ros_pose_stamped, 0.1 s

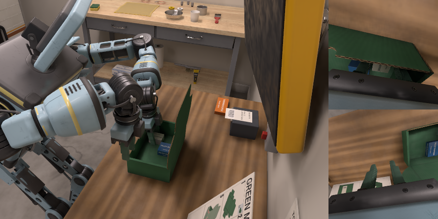R 550 -207 226, -1 -1 -100, -2 100 -1, 32. L 534 87 19, 21 2 -98, -1 100 2, 49. Base. Camera 802 -722 803, -22 77 -60, 95 30 3
right_pose: {position: {x: 0.5503, y: -0.2066, z: 0.2265}, orientation: {x: 0.012, y: -1.000, z: 0.005, w: 0.005}}
right_gripper: {position: 0.0324}
left_pose: {position: {x: 0.5344, y: 0.0870, z: 0.0194}, orientation: {x: -0.004, y: 0.994, z: 0.008, w: 0.107}}
left_gripper: {position: 0.0488}
base: {forward: 0.0000, left: 0.0000, turn_left: 0.000}

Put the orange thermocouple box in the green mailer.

right_pose: {position: {x: 0.5503, y: -0.2067, z: 0.2265}, orientation: {x: 0.012, y: -1.000, z: 0.005, w: 0.005}}
left_pose: {position: {x: 0.5352, y: 0.0878, z: 0.0404}, orientation: {x: -0.004, y: 0.995, z: 0.008, w: 0.100}}
base: {forward: 0.0000, left: -0.0001, turn_left: 0.000}
